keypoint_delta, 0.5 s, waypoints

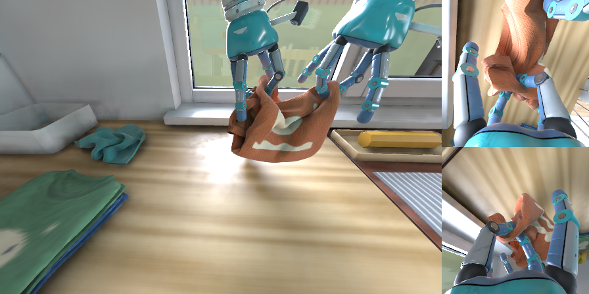R 190 85 285, -19 98 10, -96 -16 -24, 0, tips 0 -8 122, 76 0 122, 0 5 118, -76 0 122. L 74 96 303, 29 96 -4, 79 -27 -54, 5, tips 0 11 121, 77 0 122, 0 -8 119, -76 0 122. Base. Head 0 35. Camera 268, 0 58 82, 100 0 0

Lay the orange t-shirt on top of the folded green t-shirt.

R486519501499501479499500479t500519487i500500500m500480485r500500500 L485525500497498483505497476t500484489i500500500m500520486r500500500 B500500500 E500501
